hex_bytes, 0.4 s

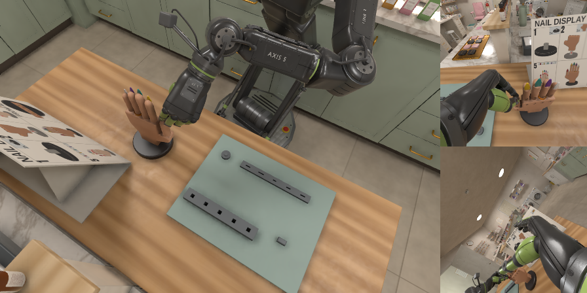R -349 301 732, 45 -17 -88, -89 -5 -45, 96, tips 15 -12 123, 21 106 124, 4 106 125, -13 107 122, -28 104 102. L -124 477 344, -49 86 14, 25 -1 97, 0, tips 14 -40 124, 17 -50 125, 6 -44 65, -10 -41 58, -21 -40 52. Base. Camera 643, 1 87 48, 100 -1 0

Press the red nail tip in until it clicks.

8008008008008008000008008008008008008008008008008008008008008008007DA7F2842800800800FFF8008008008008008008007F37F67F47F77ED7FA7F3800800800800
